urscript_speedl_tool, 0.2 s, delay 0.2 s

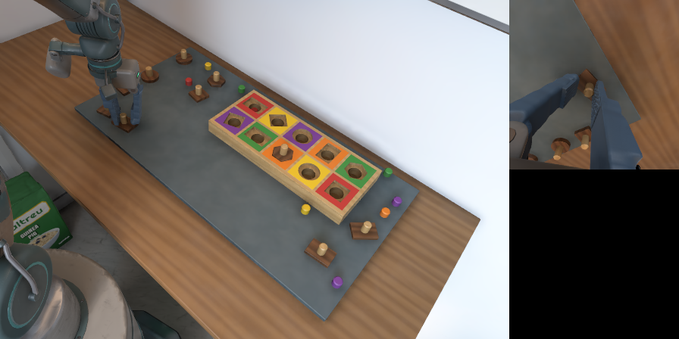R -257 623 634, 0 100 -1, -100 0 1, 26. Base. Camera 659, 7 78 63, 100 -9 0

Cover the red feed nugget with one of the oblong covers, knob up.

speedl(in_tool([0.000, 0.000, 0.002, 0.00, 0.02, 0.00]), a=5)
rq_move(220)
set_base([0.000, 0.000, 0.00])
